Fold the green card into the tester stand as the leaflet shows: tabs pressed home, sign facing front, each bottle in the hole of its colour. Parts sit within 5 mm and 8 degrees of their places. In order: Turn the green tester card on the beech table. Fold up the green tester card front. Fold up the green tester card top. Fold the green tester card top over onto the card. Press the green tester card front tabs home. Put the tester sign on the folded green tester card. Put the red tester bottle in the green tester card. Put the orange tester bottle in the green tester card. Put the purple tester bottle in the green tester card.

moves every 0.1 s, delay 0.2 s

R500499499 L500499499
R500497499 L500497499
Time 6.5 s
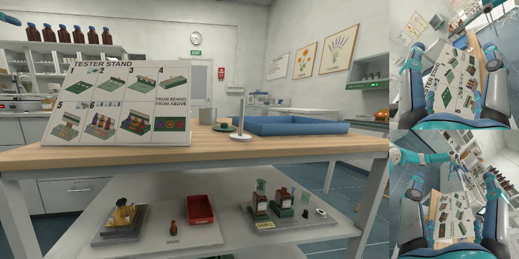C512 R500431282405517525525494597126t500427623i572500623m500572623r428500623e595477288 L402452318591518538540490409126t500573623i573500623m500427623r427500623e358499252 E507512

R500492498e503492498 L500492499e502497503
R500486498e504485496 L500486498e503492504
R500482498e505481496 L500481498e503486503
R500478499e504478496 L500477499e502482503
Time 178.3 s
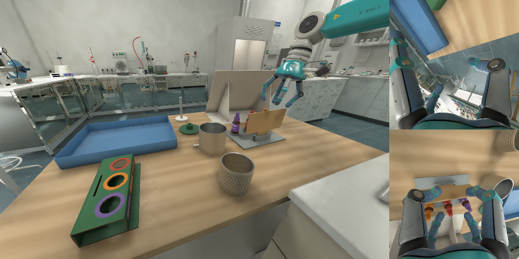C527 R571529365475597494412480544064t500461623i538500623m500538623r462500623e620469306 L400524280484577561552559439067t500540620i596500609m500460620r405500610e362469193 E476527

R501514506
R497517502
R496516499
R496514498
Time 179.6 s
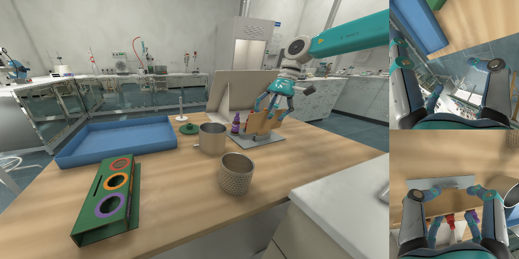C527 R569542367475597493412480543064t500461623i539500623m500539623r461500623e617475308 L400524280484577561552559439067t500540620i596500609m500460620r405500610e362469193 E476527

Rt500505500i495500500m500495500r505500500
Rt500505500i495500500m500495500r505500500
Rt500505500i495500500m500495500r505500500
Rt500505500i495500500m500495500r504500500
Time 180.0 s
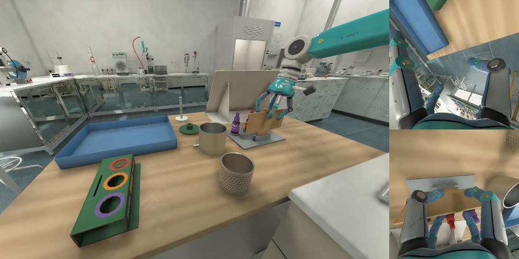C527 R569542367475597493412480543050t500469623i532500623m500532623r468500623e617475308 L400524280484577561552559439067t500540620i596500609m500460620r405500610e362469193 E476527

Rt500505500i495500500m500495500r504500500
Rt500505500i495500500m500495500r504500500
Rt500505500i495500500m500495500r504500500
Rt500505500i495500500m500495500r504500500
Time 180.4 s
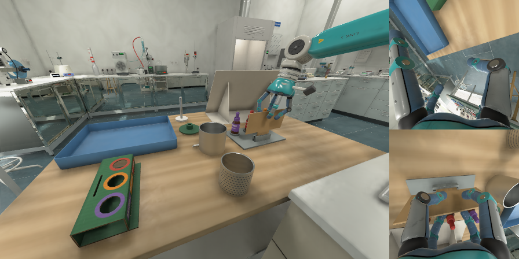C527 R569542367475597494412480543038t500475623i526500623m500527623r473500623e617475308 L400524280484577561552559439067t500540620i596500609m500460620r405500610e362469193 E476527

Rt500505500i495500500m500495500r504500500
Rt500505500i495500500m500495500r504500500
Rt500505500i495500500m500495500r505500500
Rt500505500i495500500m500495500r505500500
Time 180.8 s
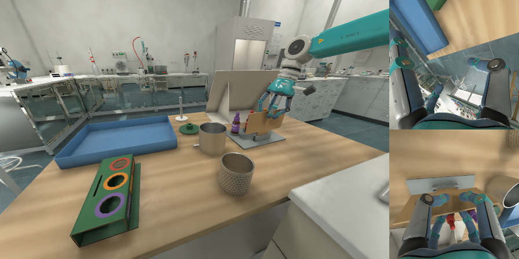C527 R569542367475597494412480543028t500480623i521500623m500522623r477500623e617475308 L400524280484577561552559439067t500540620i596500609m500460620r405500610e362469193 E476527

Rt500505500i495500500m500495500r505500500
Rt500505500i494500500m500495500r505500500
Rt500505500i494500500m500495500r505500500
Rt500505500i494500500m500495500r505500500
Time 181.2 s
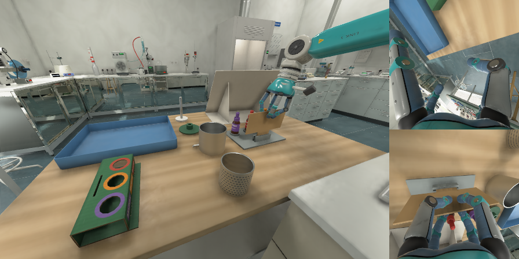C527 R569542367475597494412480543014t500487623i515500623m500515623r483500623e617475308 L400524280484577561552559439067t500540620i596500609m500460620r405500610e362469193 E476527

Rt500505500i494500500m500495500r505500500
Rt500505500i494500500r505500500
Rt500500499i493500499m500499499r501500499
Rt500508495i488500493m500488493r511500494
